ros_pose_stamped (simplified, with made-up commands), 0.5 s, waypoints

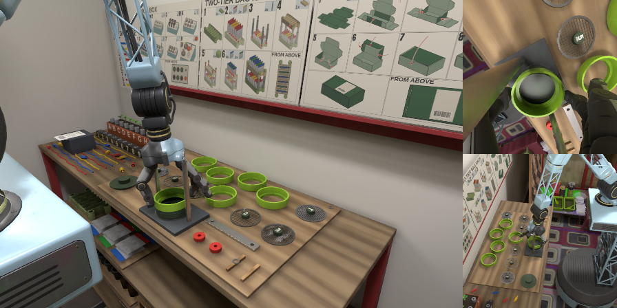R 513 213 854, 7 -5 -100, 85 -52 9, 94, tips 0 -63 176, 30 103 174, 0 54 178, -30 98 175. Base. Camera 81 -400 1275, 69 62 -38, 66 -75 -2
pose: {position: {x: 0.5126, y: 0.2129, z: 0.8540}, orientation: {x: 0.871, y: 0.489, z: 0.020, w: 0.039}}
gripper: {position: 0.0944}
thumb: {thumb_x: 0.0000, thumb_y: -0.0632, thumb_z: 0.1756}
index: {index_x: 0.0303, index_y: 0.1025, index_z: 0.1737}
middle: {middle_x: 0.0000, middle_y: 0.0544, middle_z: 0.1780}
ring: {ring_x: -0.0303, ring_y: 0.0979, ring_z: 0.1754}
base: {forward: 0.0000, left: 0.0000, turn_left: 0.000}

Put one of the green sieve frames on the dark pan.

pose: {position: {x: 0.5122, y: 0.2133, z: 0.8540}, orientation: {x: 0.871, y: 0.489, z: 0.020, w: 0.039}}
gripper: {position: 0.0967}
thumb: {thumb_x: 0.0000, thumb_y: -0.0642, thumb_z: 0.1756}
index: {index_x: 0.0303, index_y: 0.1035, index_z: 0.1736}
middle: {middle_x: 0.0000, middle_y: 0.0557, middle_z: 0.1779}
